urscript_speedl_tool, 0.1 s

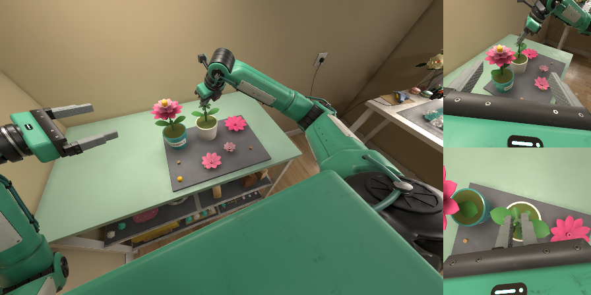R -74 384 547, -35 87 35, 70 0 72, 14. L -305 249 277, 59 29 75, 75 14 -65, 110. Camera 1399, 0 79 61, 100 0 0

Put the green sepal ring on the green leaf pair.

speedl(in_tool([0.000, 0.000, 0.000, 0.00, 0.00, 0.00]), a=5) # right
rq_move(187) # right
speedl(in_tool([0.000, 0.000, 0.000, 0.00, 0.00, 0.00]), a=5) # left
rq_move(0) # left
